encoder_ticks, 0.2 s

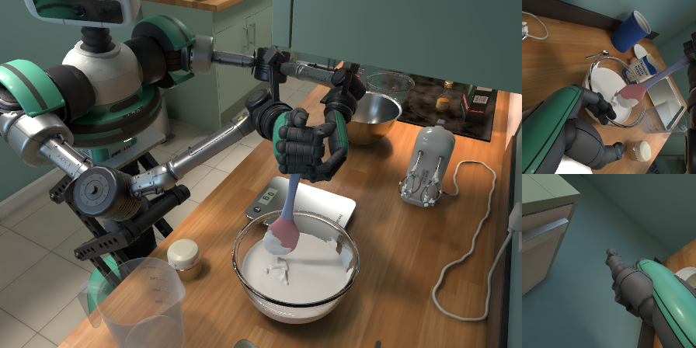R joints 79 8 -49 74 -41 -83 148, 732 -120 346, 99 1 10, 0 -99 17, 0, tips 54 100 78, 23 46 56, 5 45 53, -12 42 46, -29 41 44. L joints 88 34 -66 70 124 -63 43, 598 16 184, -46 -84 -29, -86 33 39, 34, tips 15 -22 124, 23 -71 125, 6 -71 125, -10 -40 66, -21 -39 59. Torso joints 228. Base. Camera 887 -544 632, -45 66 -61, 83 56 0
2944,2134,1488,2890,1582,1107,3736,0,54,100,78,23,46,56,5,45,53,-12,42,46,-29,41,44,3046,2440,1297,2839,3453,1334,2541,34,15,-22,124,23,-71,125,6,-71,125,-10,-40,66,-21,-39,59,228,0,0,2048

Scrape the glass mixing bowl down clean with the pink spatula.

2944,2133,1488,2891,1582,1107,3735,0,55,100,78,24,49,56,5,48,53,-12,45,45,-30,42,44,3046,2441,1298,2842,3452,1336,2541,34,15,-22,124,23,-70,125,6,-71,125,-10,-40,66,-21,-39,59,228,0,0,2048
